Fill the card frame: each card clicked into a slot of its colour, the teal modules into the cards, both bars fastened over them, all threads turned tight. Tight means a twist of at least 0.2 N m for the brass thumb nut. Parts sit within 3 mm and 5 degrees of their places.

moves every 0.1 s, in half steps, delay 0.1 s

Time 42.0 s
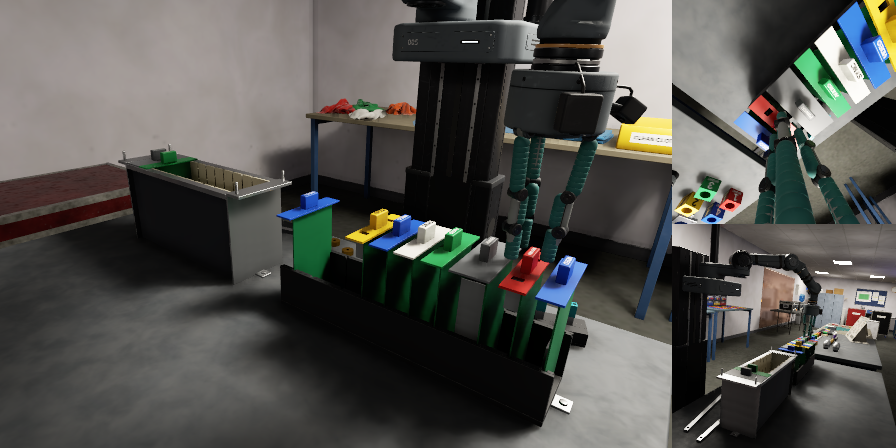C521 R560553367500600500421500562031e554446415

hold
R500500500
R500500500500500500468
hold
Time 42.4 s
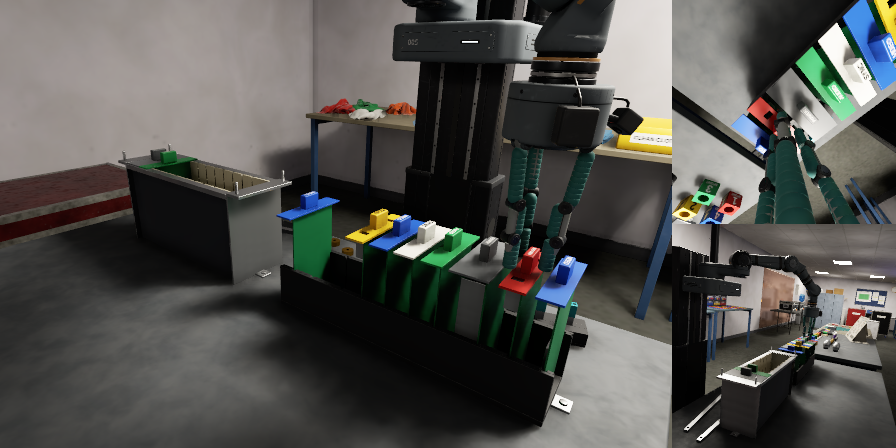C521 R560554367500600500421500562031e554446415

hold
hold
hold
hold
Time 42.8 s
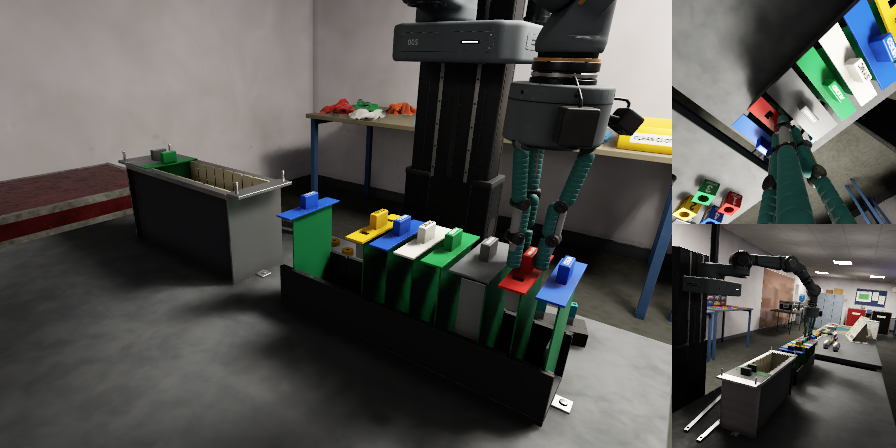C521 R561554367500600500421500562020e554447415

hold
hold
R499494502
R499468502
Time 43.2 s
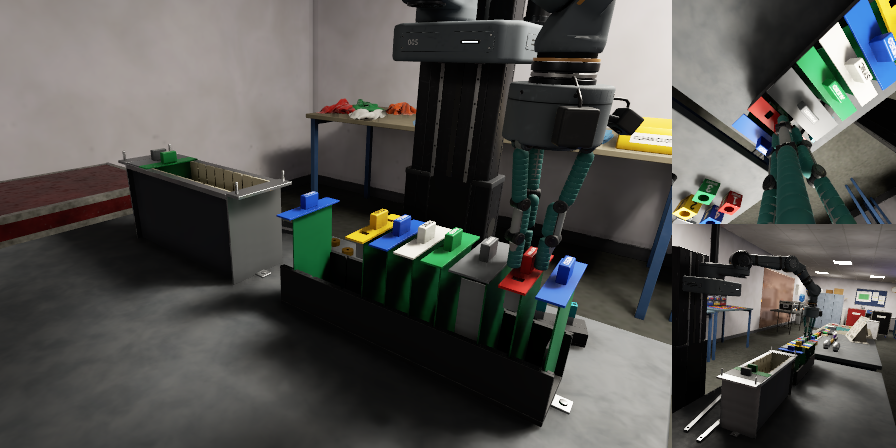C521 R561554367500600500421500562020e554446415

R499438502
R500410500e496442518
R500394500e496440518
R500388500
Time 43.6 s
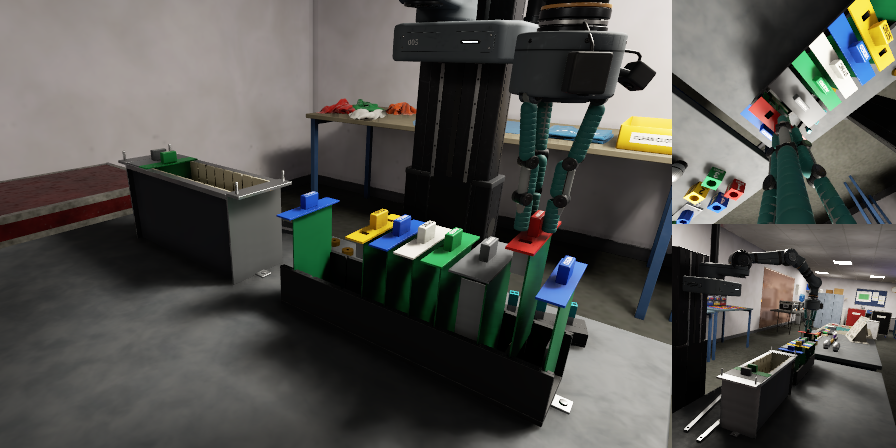C521 R561539367500600500421500562019e553438417

R500388500
R500388500
R497390501
R489396508
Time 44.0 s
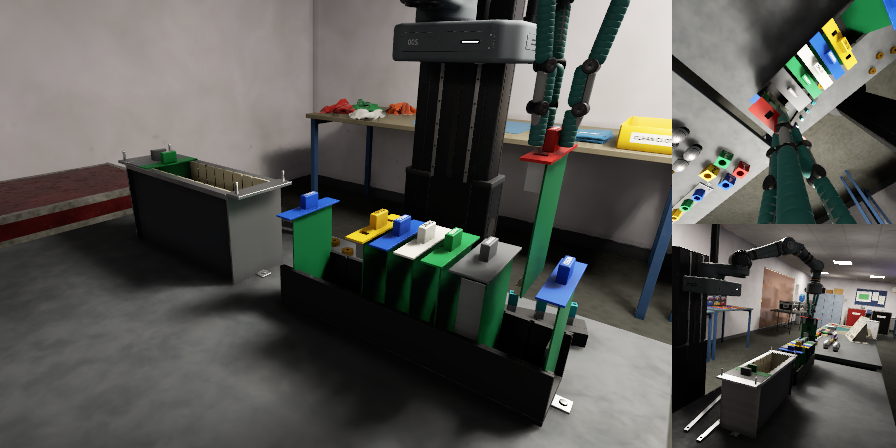C521 R560514367500600500421500562019e552423422

R475408519
R447440541
R423474562
R412494570
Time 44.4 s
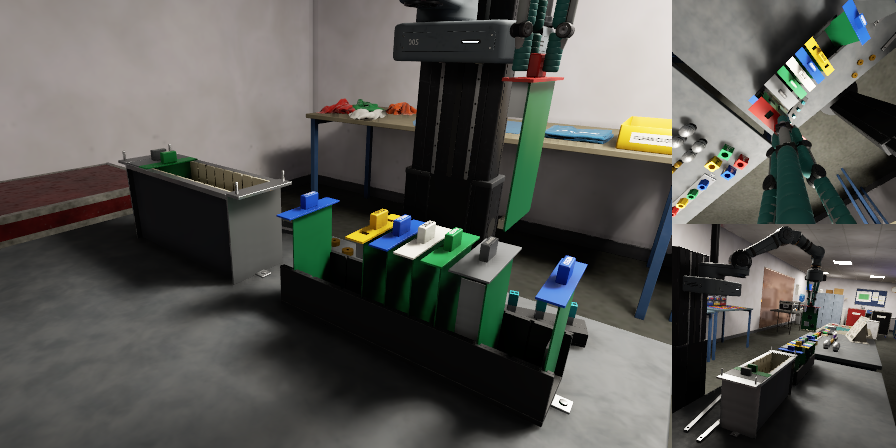C521 R550498375500600499421500562019e545409433

R412498570
R415498570
R415498570
R415500570
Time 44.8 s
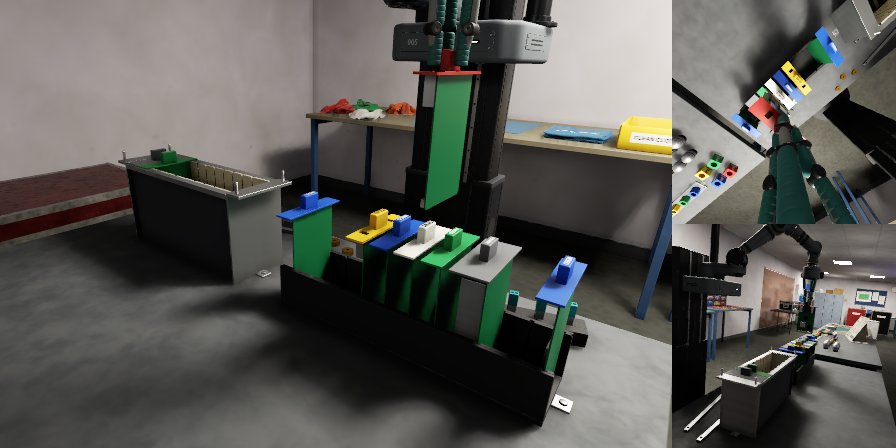C521 R530498390500600499421500562019e532401445

R412500570
R412498570
R415498570
R415498570
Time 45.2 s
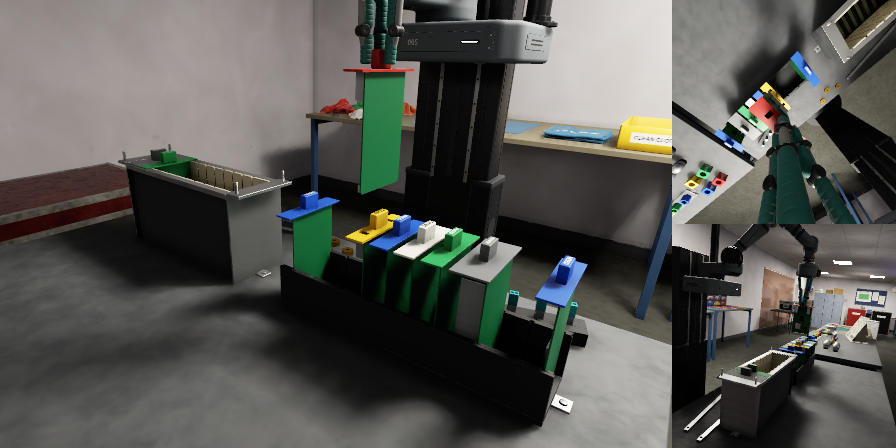C521 R513498403500600499421500562019e524398454

R415498570
R413500569e452496552
R412500570
R415498570
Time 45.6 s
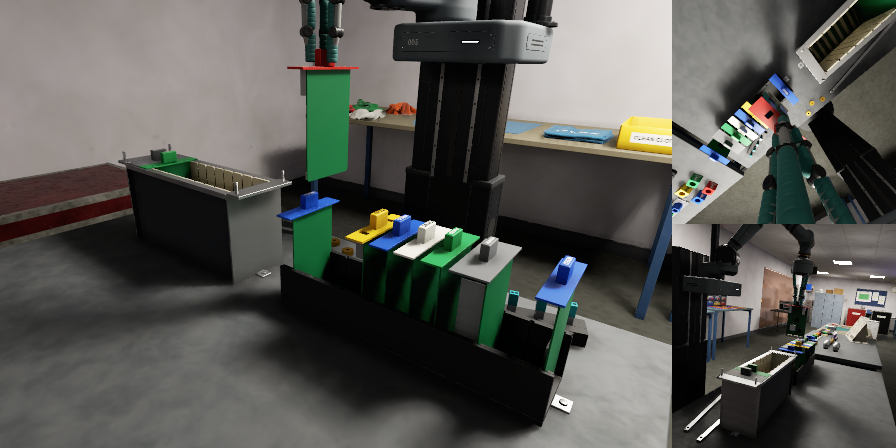C521 R494498418500600500421500562019e513395465

R415498570
R416500568
R413500569
R413500569500500500500
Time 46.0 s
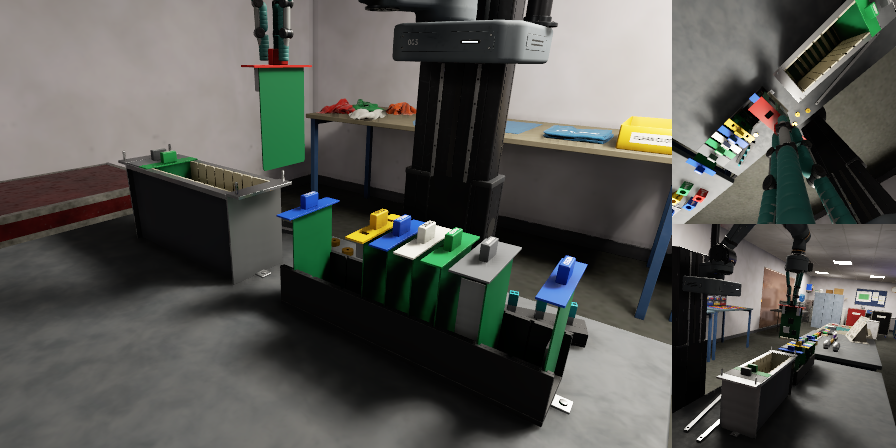C521 R474498433500600500421500562019e504395475

R415500570
R413498569
R413498569
R415500570
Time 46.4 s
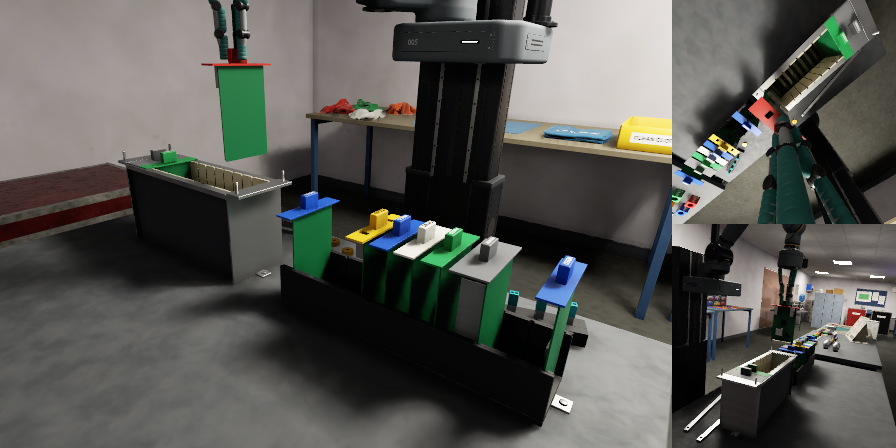C521 R455498448500600500421500562019e494397484

R413500569
R413500569
R413500569
R413500569
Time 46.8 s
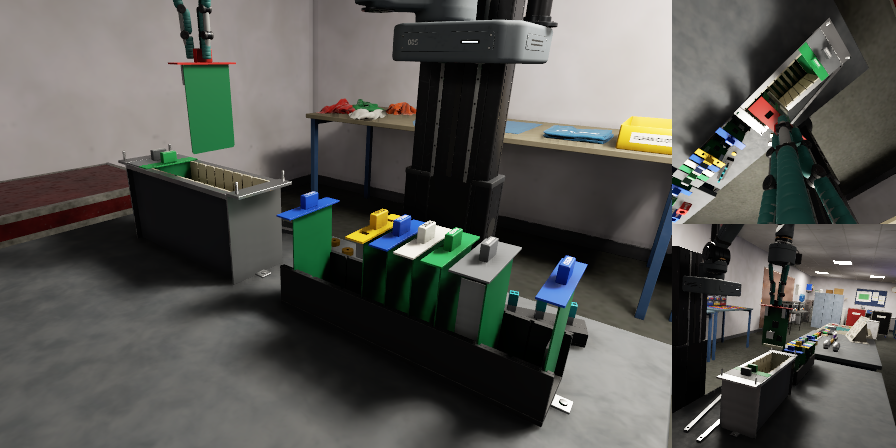C521 R436498463500600500421500562019e483401491

R416500568
R421504561
R432510553
R456522534
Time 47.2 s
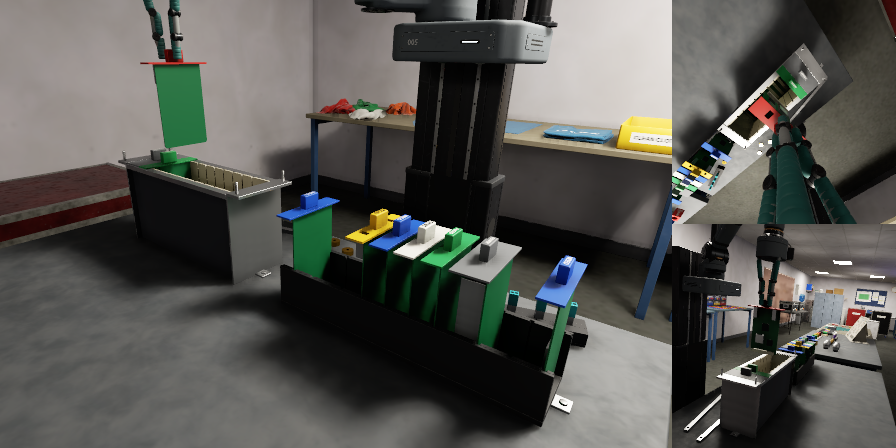C521 R416499479501600500421501562019e469411499

R482530514
R496522503
R501510498
R500504500
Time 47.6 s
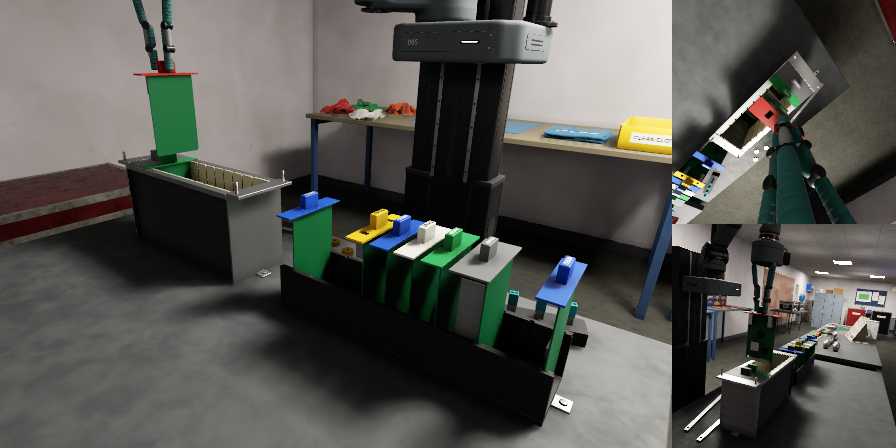C521 R413503480499600500421499562019e467414499

R500504500
hold
hold
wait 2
R499516502
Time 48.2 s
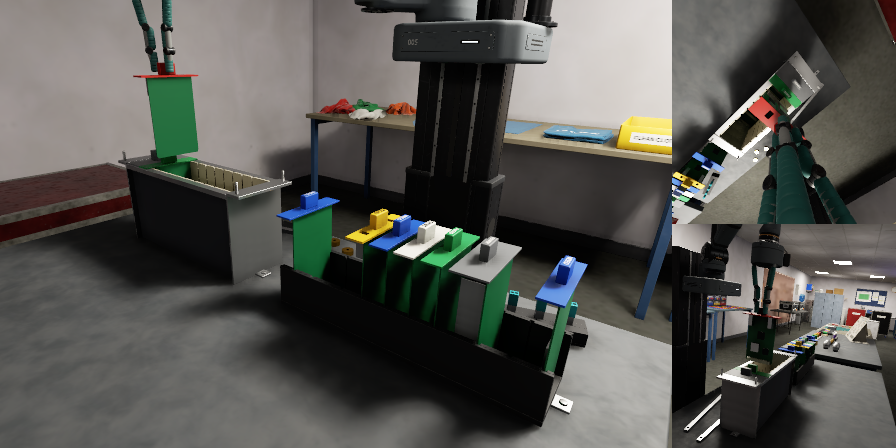C521 R413504480499600500421500562019e467414499

R498532504500498500500
R499532502
R498524499
R500522500
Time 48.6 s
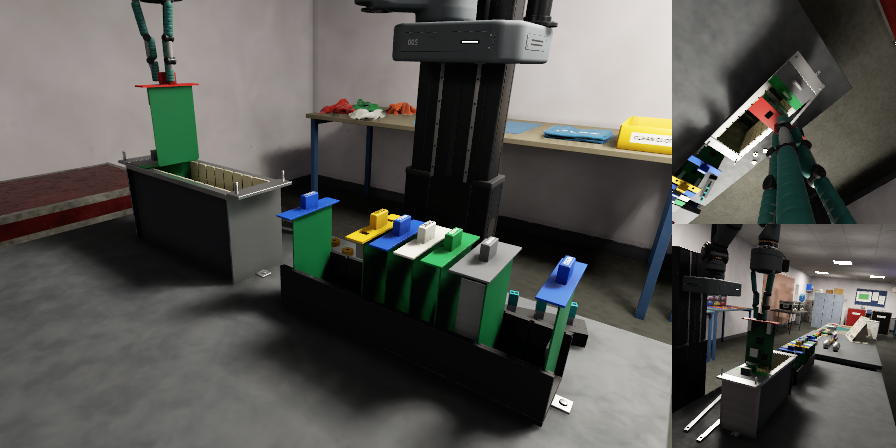C521 R413510481500600500421500561019e465417499

R502520501
hold
R500502500
hold
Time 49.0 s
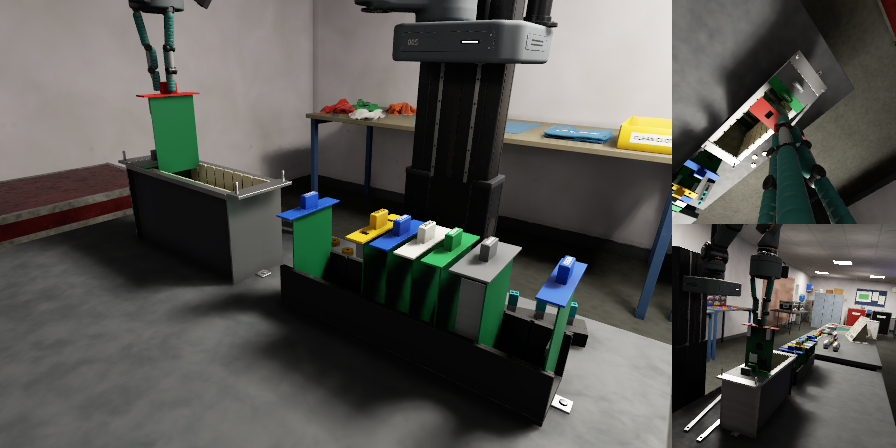C521 R413513481499600500421499561019e465418499

hold
R501524498
R503550499
R501572498
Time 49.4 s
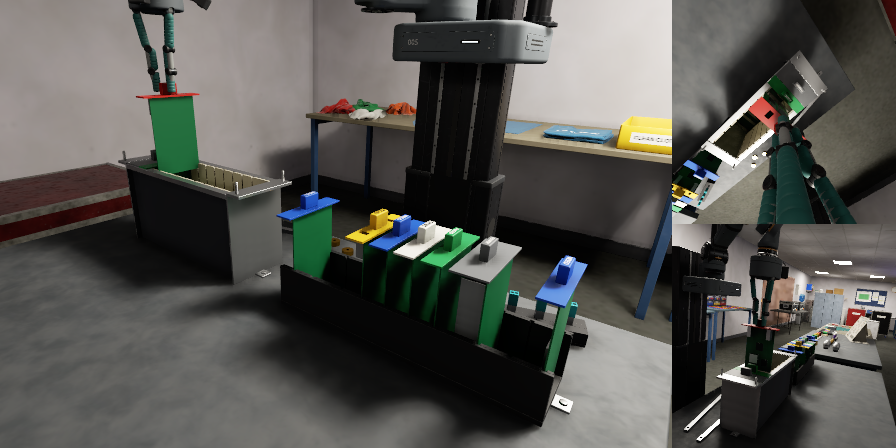C521 R413517481499600500421499561019e463420498

R500580500e478548500
R502586501
R502584501500498500500
R503578499
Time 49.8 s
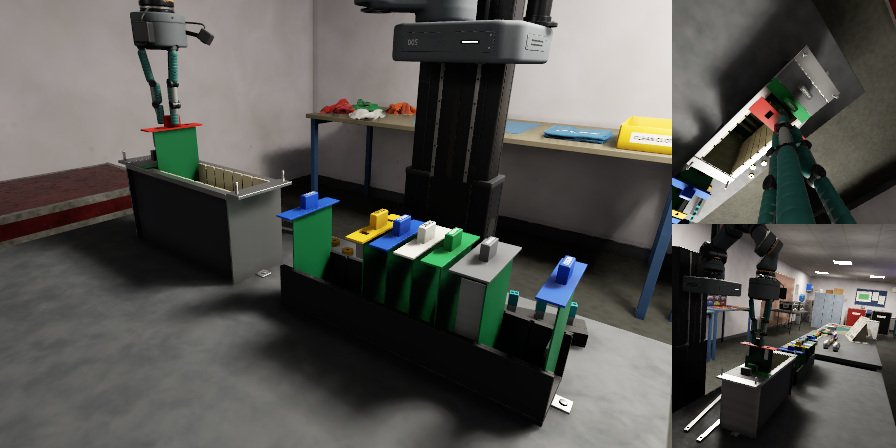C521 R413533481499600501421499561019e460428498

R503570499
R503554499
R504540497
R504532497
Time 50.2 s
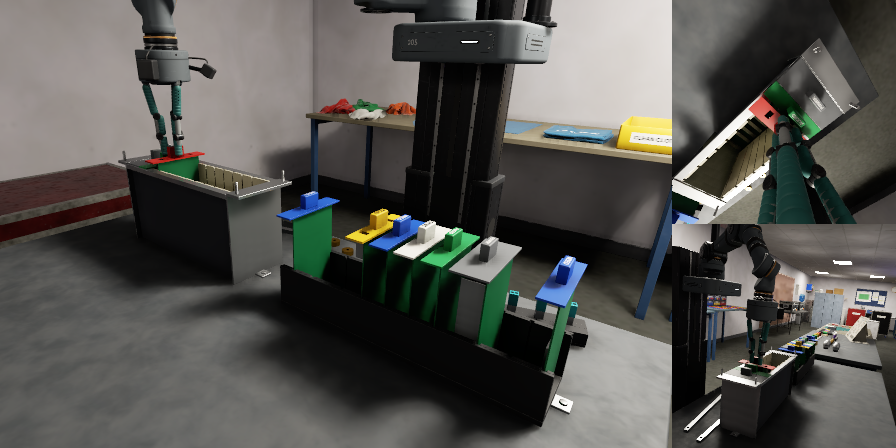C521 R413549481500600500421500561019e457440497

R504528497
R504522497
hold
hold
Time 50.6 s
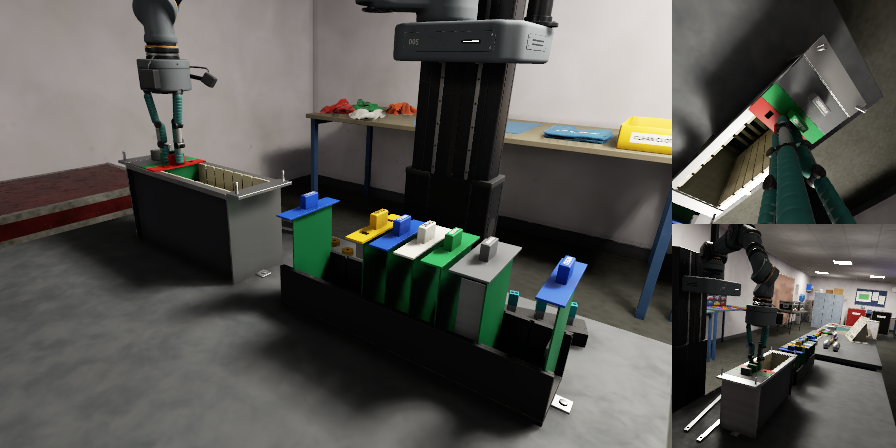C521 R412551481499600500421499561019e456442496

R504508497
R504496497
R504492497
hold
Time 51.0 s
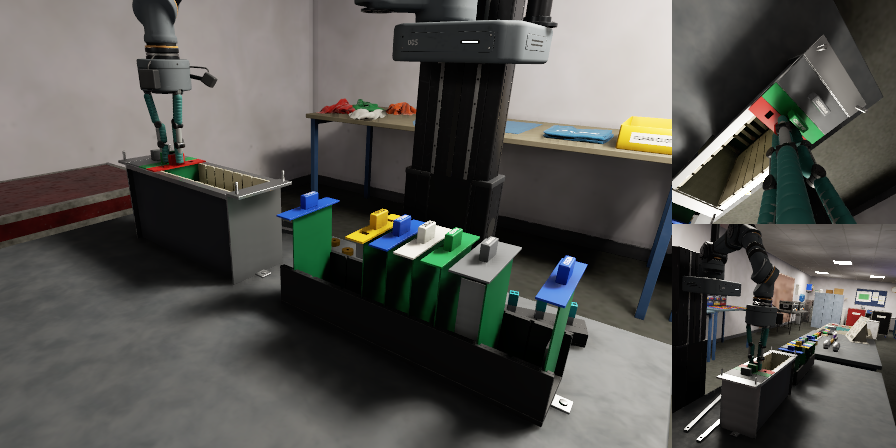C521 R412551481499600500421499561019e456441497

hold
R504492497502498501510
R504492497502498501507
hold
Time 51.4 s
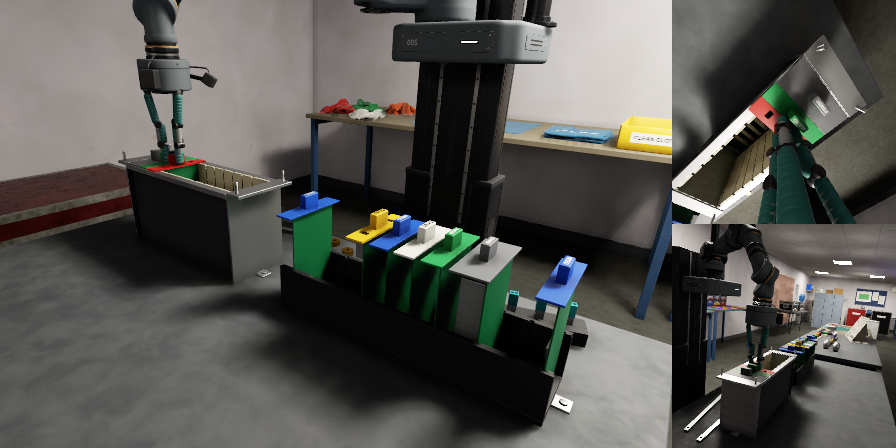C521 R412551481499600500421499561021e457440497

R504496497
R503486499
R500464500
R513448491500500500505
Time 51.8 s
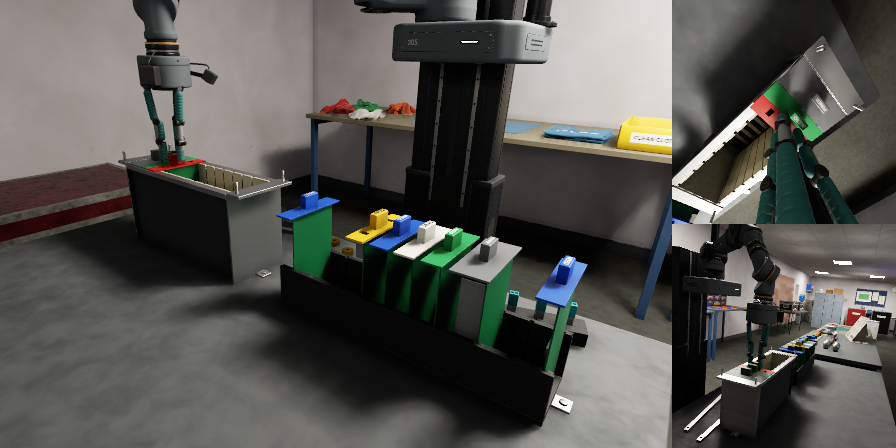C521 R413547481499600501420499561027e457437496

R538448472
R560464454
R573484442501502498500
R580498437
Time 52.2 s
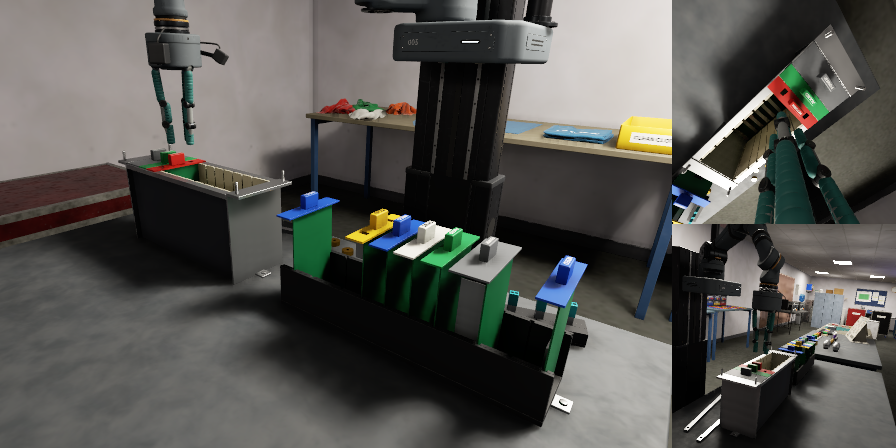C521 R422539474498600501421498561032e462427493

R584500434
R585500435e542478456
R585500435
R584500439499500497500
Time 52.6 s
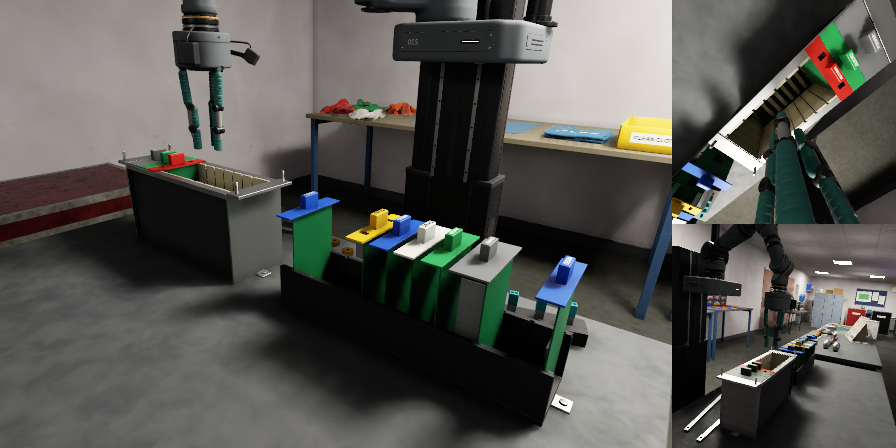C521 R443539458499600501421498561032e473420480

R585500435
R584500434
R584500434
R583498436
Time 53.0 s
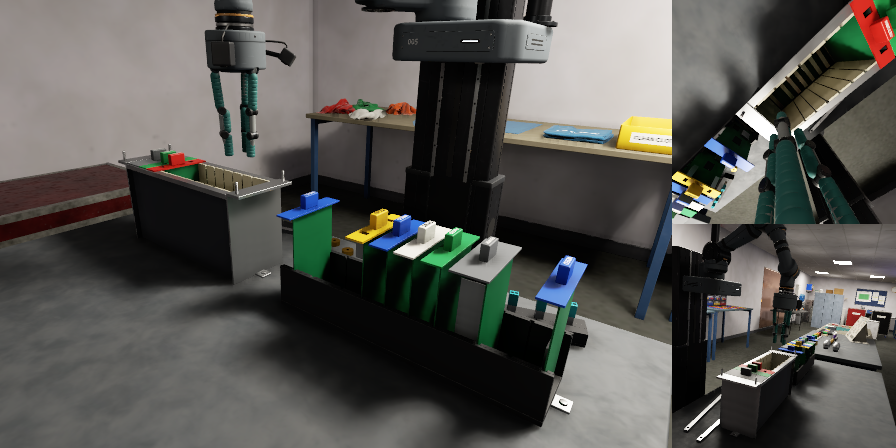C521 R462539444499600501421499561032e484417469

R583498436
R583500436
R584502434
R576504439
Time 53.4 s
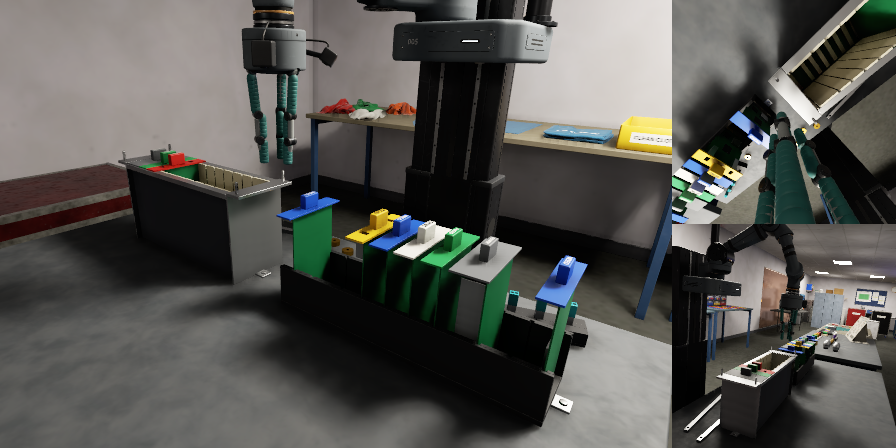C521 R481539430500600501421499561032e496416457

R564512451
R544520466498502499500
R521524484
R504520495
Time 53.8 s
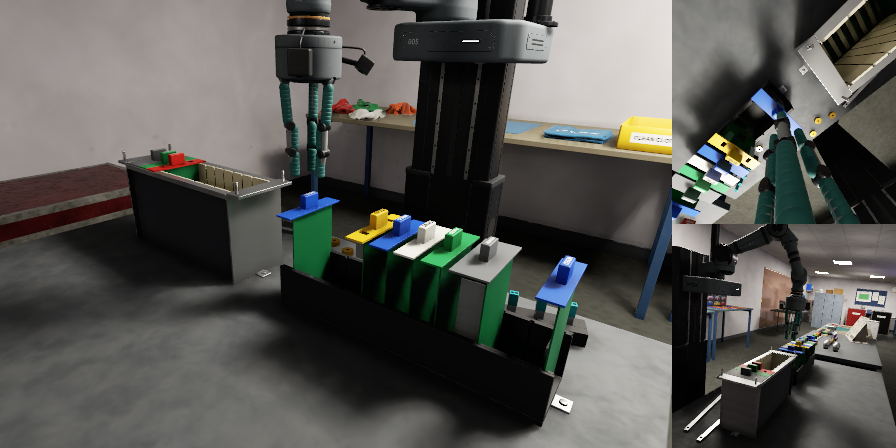C521 R491543422500600500422500562032e502418450

R499512502
R499504502
hold
hold
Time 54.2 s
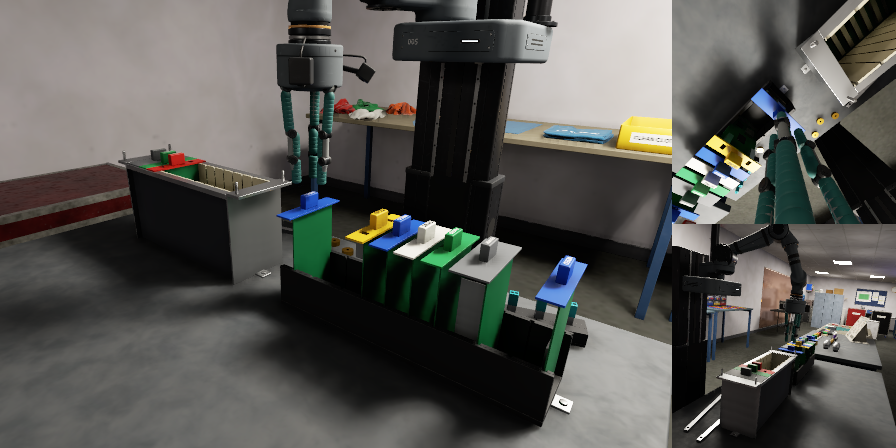C521 R491544422500600500422500562032e502420449

R496520498
R492538498
R494546499
R498540499
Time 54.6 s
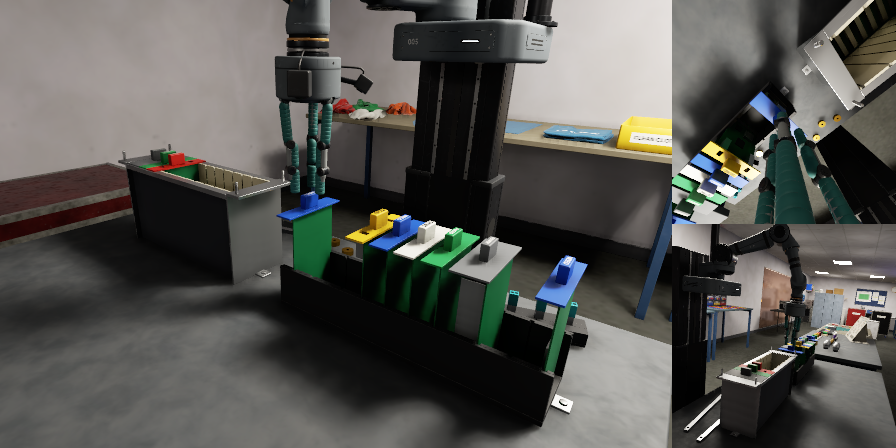C521 R490551422500600500422500562032e500425447

R502524501
hold
hold
R500500500500498500468
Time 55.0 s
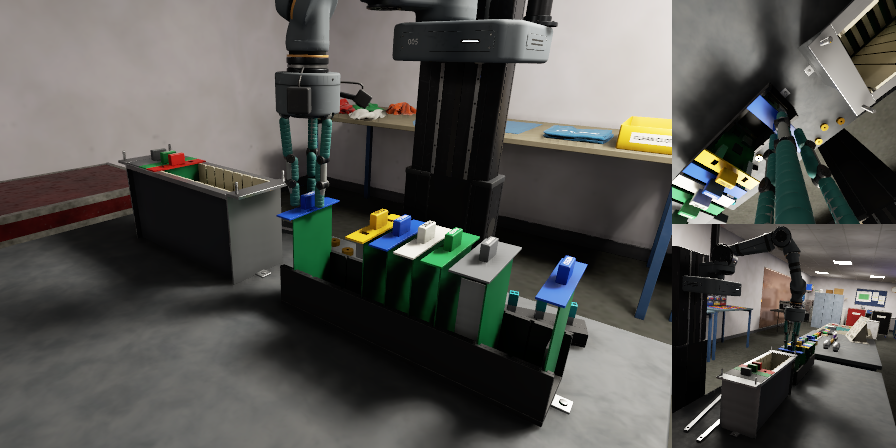C521 R490554422500600500422500562032e500428446

hold
R498500499500500500500
hold
hold
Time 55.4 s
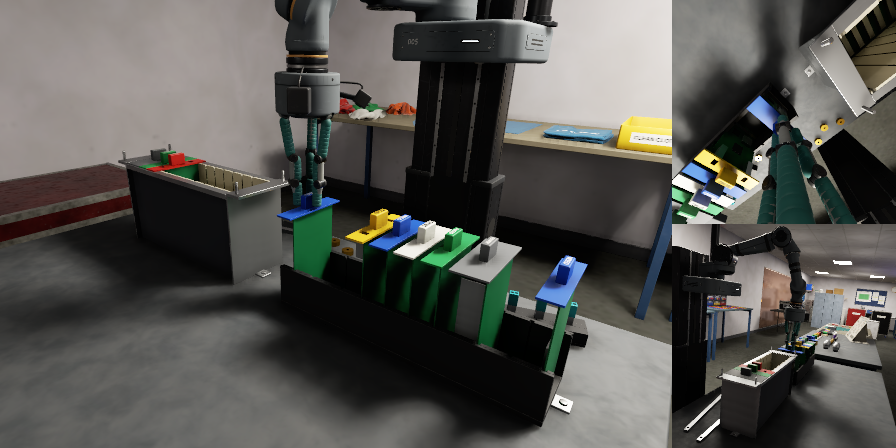C521 R490554422500600500421500562021e500428446

hold
hold
hold
R501494498
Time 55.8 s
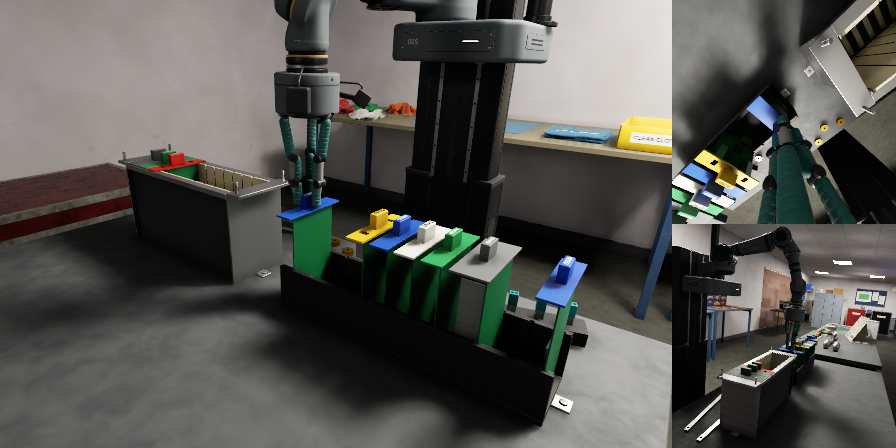C521 R490554422500600500421500562020e500428446

R501470498
R500444500
R500418500
R500402500
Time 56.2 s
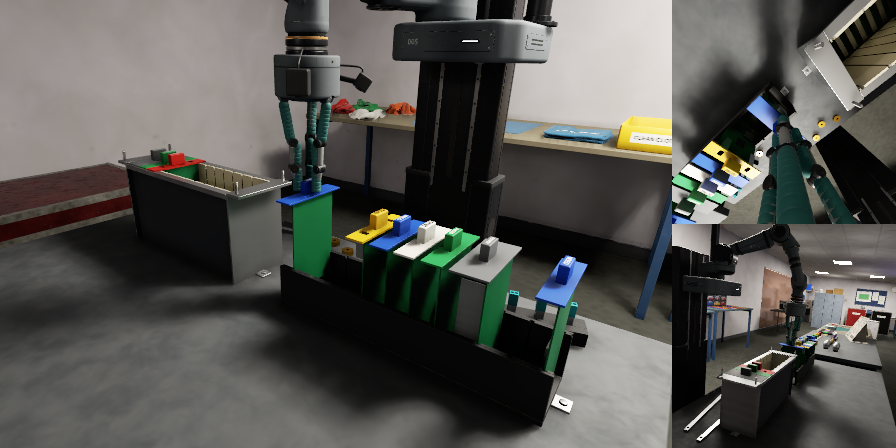C521 R490543422500600500421500562019e501419450

R498394499
R500394500e520438550
R500396500
R499396502
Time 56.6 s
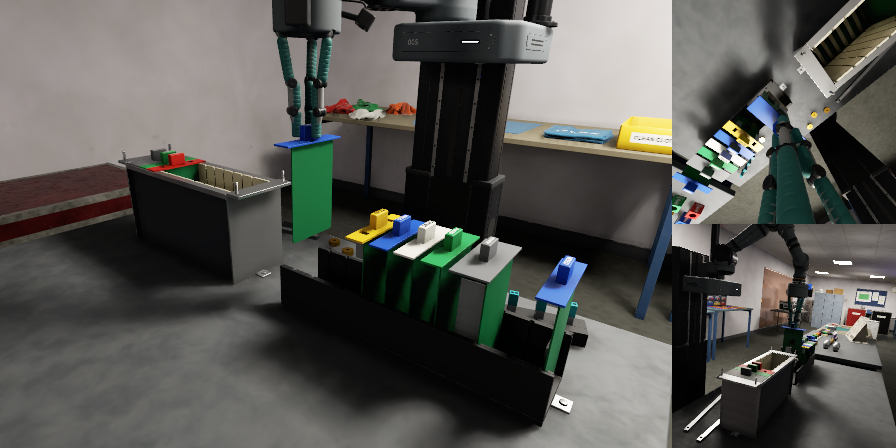C521 R490520422500600500421500561019e506404460

R497396501
R491402505
R465428525
R437458547
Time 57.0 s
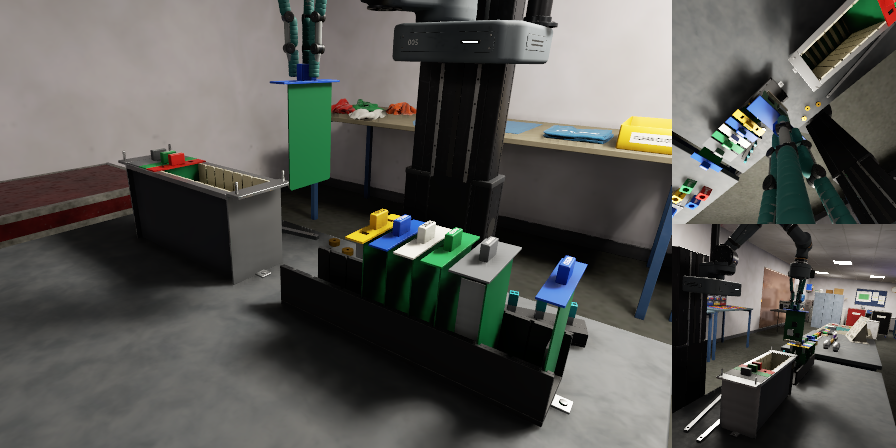C521 R487500424500600500421500561019e508396470

R418482562
R416496566
R418500567
R419500565
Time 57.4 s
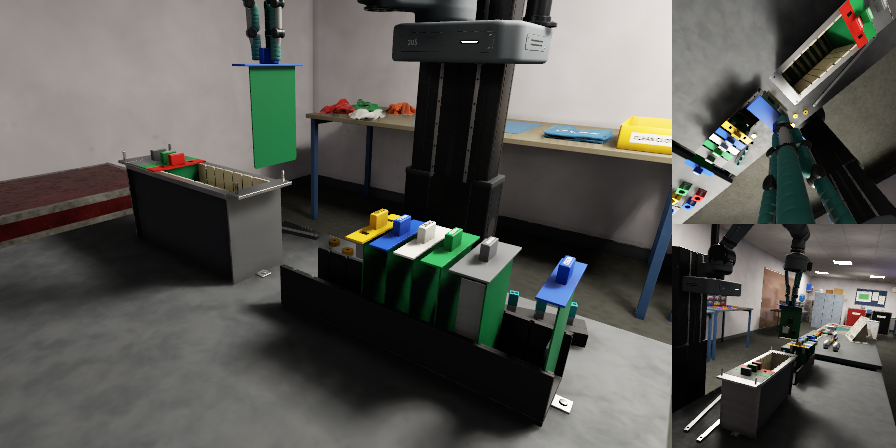C521 R471498436501600500421501562019e502395477

R419500565
R417500564
R417500564
R419500565
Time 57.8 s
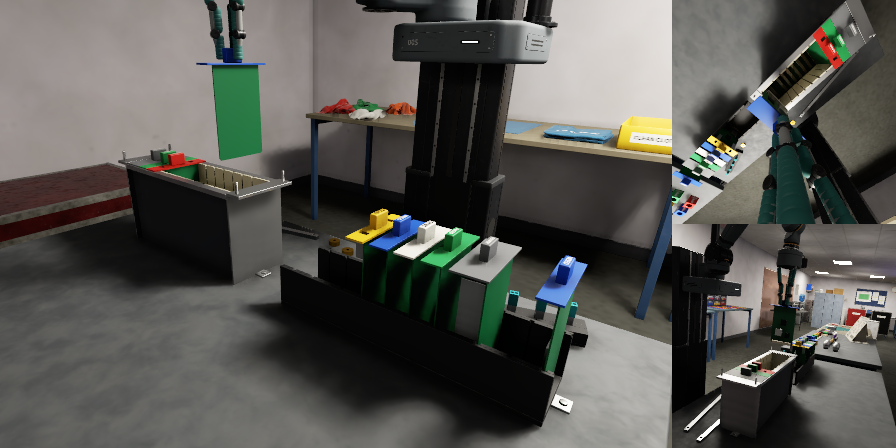C521 R453498450501600500421501562019e492397484

R419500565
R418500562
R417500564
R418500562
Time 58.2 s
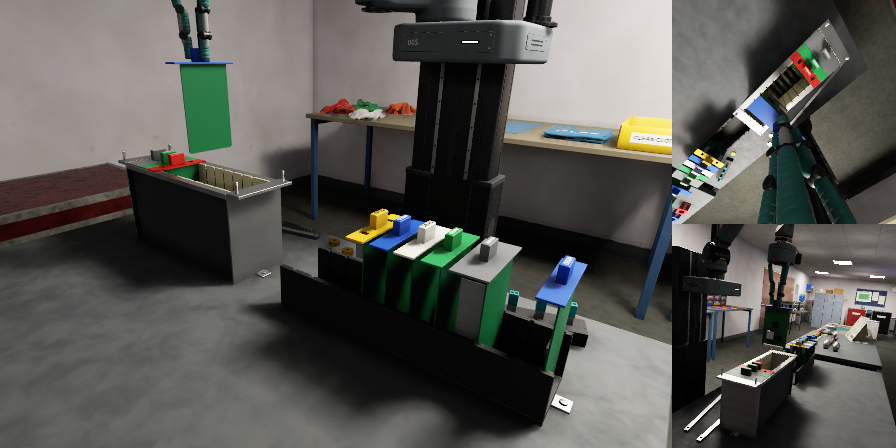C521 R435498464501600500421501561019e482401491

R427506558
R441512547
R464522529
R484528510
